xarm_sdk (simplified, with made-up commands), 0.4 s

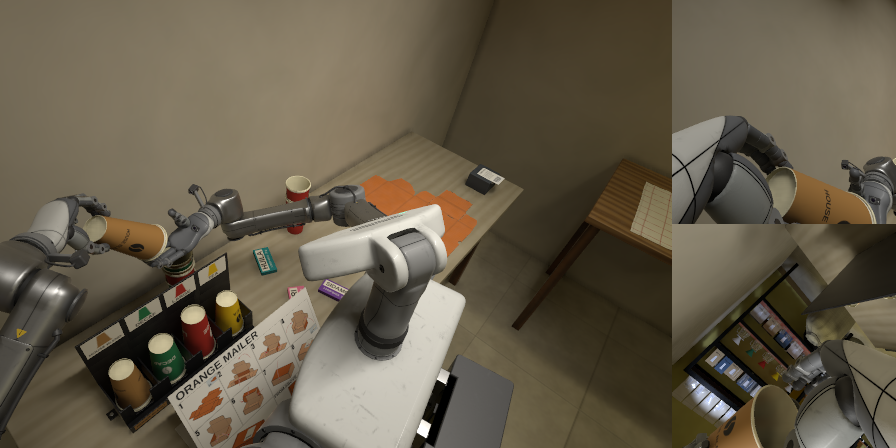R 612 -86 464, -9 73 68, 9 69 -72, 104, tips 9 -9 133, 25 111 135, 6 111 136, -11 112 132. L 609 29 574, 7 -59 -81, -70 55 -46, 49, tips 13 -18 134, 26 -83 135, 7 -83 135, -11 -46 62. Base. Camera 17 325 1164, 28 -67 -69, -87 -48 12
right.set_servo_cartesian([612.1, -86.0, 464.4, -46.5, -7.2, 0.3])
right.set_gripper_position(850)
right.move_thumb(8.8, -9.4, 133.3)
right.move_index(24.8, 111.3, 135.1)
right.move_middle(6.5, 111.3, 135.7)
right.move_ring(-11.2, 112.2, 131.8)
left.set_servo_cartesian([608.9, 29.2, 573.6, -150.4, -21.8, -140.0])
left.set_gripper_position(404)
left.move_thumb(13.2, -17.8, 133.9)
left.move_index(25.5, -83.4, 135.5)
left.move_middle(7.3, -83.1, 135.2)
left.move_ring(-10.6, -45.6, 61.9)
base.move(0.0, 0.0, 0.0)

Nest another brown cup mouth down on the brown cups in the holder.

right.set_servo_cartesian([612.7, -91.8, 458.2, -69.9, -12.3, 6.7])
right.move_thumb(8.8, -10.6, 133.6)
right.move_index(25.2, 113.0, 135.3)
right.move_middle(6.4, 112.1, 135.6)
right.move_ring(-11.1, 112.8, 131.8)
left.set_servo_cartesian([577.9, 71.8, 516.1, -159.4, -6.2, -153.5])
left.set_gripper_position(276)
left.move_thumb(12.2, -24.8, 132.9)
left.move_index(25.4, -81.3, 135.4)
left.move_middle(7.1, -77.8, 134.2)
left.move_ring(-10.6, -45.0, 62.2)
base.move(0.0, 0.1, 0.0)
